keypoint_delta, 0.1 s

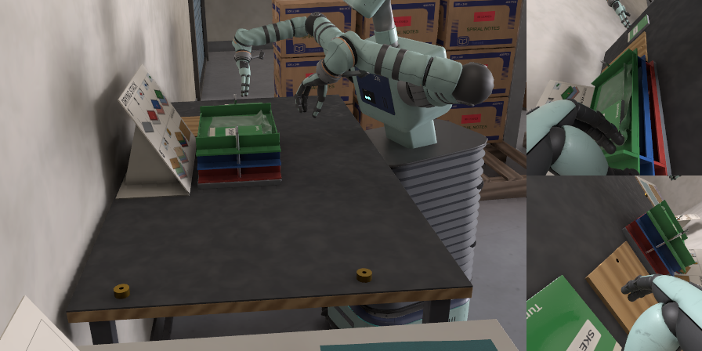R -90 551 2116, -13 99 0, 7 1 -100, 81, tips 13 -23 96, 17 102 97, 3 103 98. L 105 422 1408, -18 98 -1, 61 10 -79, 28, tips 13 -19 104, 18 -59 105, 3 -59 105. Base. Camera 1444, -1 39 92, 100 3 0

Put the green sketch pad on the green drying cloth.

R500502500t499500500i500500500m500499500 L500500500t500500500i500500500m500500500 B500500500
